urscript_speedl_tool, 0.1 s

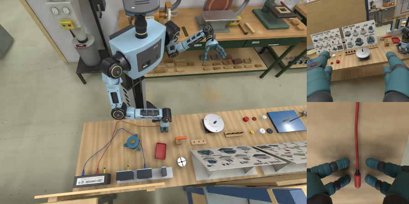R 91 1058 397, -3 100 0, -8 0 100, 26, tips 19 -21 109, 19 21 109, -19 21 108, -19 -21 108. L 442 690 772, 12 31 -94, -97 22 -5, 112, tips 19 66 131, 19 -66 131, -19 -66 131, -19 66 131. Base. Camera 1051, 1 86 51, 100 -1 0

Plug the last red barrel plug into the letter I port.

speedl(in_tool([0.000, 0.000, 0.000, 0.00, 0.00, 0.00]), a=5) # right
rq_move(196) # right
set_thumb([0.000, 0.000, 0.000]) # right
set_index([0.000, 0.000, 0.000]) # right
set_middle([0.000, 0.000, 0.000]) # right
set_ring([0.000, 0.014, 0.002]) # right
speedl(in_tool([0.000, 0.000, 0.000, 0.00, 0.00, 0.00]), a=5) # left
rq_move(0) # left
set_thumb([0.000, 0.000, 0.000]) # left
set_index([0.000, 0.000, 0.000]) # left
set_middle([0.000, 0.000, 0.000]) # left
set_ring([0.000, 0.000, 0.000]) # left
set_base([0.000, 0.000, 0.00])
